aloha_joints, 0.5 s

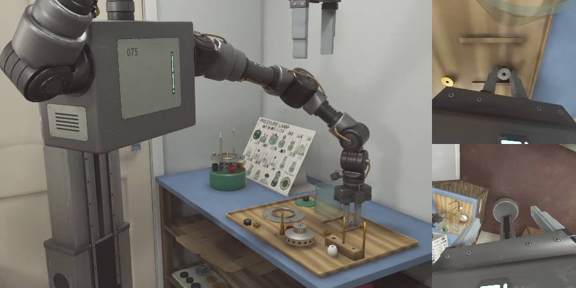R joints 141 -1 -130 69 -75 61 150, 555 -102 607, 0 0 -100, 0 -100 0, 110. L joints 59 59 -103 55 -48 8 49, 431 625 21, 0 -1 -100, 68 74 0, 27. Torso joints 891. Base. Camera 832 -853 639, -51 83 -23, 85 52 -2
[1.027, 1.027, -1.795, 0.963, -0.832, 0.143, 0.850, 0.24, 2.453, -0.021, -2.275, 1.211, -1.311, 1.061, 2.613, 1.00, 0.891, 0.000, 0.000, 0.000]

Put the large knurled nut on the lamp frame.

[1.056, 1.059, -1.787, 1.017, -0.863, 0.122, 0.856, 0.20, 2.453, -0.019, -2.272, 1.214, -1.311, 1.059, 2.615, 1.00, 0.891, 0.000, 0.000, 0.000]
